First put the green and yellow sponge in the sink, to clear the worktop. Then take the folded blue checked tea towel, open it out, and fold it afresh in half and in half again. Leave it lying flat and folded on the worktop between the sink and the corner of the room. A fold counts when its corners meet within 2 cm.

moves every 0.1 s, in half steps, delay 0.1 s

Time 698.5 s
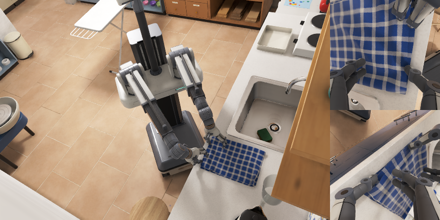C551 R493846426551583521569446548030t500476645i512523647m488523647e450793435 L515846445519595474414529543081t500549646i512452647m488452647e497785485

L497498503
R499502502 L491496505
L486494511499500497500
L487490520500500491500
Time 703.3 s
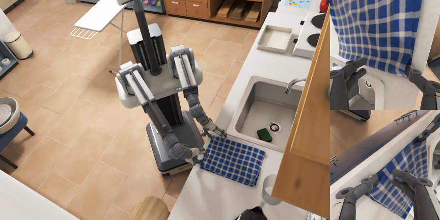C551 R493847426551583521569446548029t500477645i512523647m488523647e450793435 L518843454544587475424550542080t500549645i512452647m488452647e487787494

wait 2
Rt500494502 L500496500
L502494501
L504494500
L505496498
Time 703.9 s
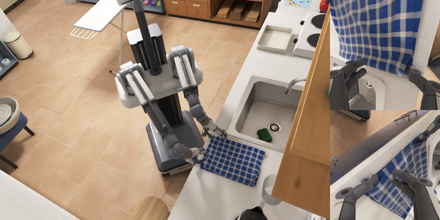C551 R493847426551583521569446548029t500477645i512523647m488523647e450793435 L518843454544587475424550542080t500549645i512452647m488452647e487787494

L506498496
L505498498
Rt500494501 L504498500
hold
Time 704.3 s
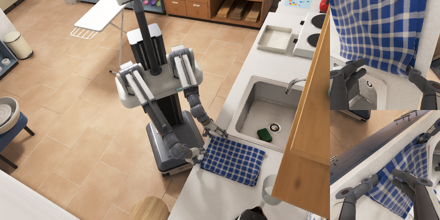C551 R493847426551583521569446548029t500477645i512523647m488523647e450793435 L520843454544587475424550542080t500549645i512452647m488452647e488787493

R499502502
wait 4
L499500502
hold
L500500500
hold
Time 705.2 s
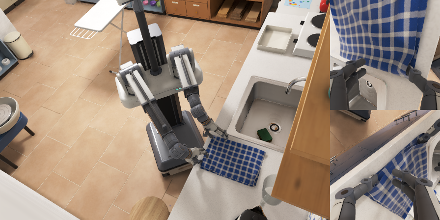C551 R493847426551583521569446548029t500476645i512523647m488523647e450793435 L520843454544587475424550542080t500549645i512452647m488452647e488787493

hold
L499498502
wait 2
L497496501
hold
L500496500
L503496499
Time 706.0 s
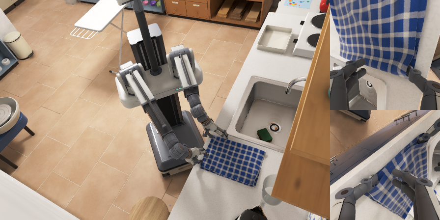C551 R493847426551583521569446548029t500476645i512523647m488523647e450793435 L520843454544587475424550542080t500549645i512452647m488452647e488787493

L503498499
L502502501
Rt500494502
hold
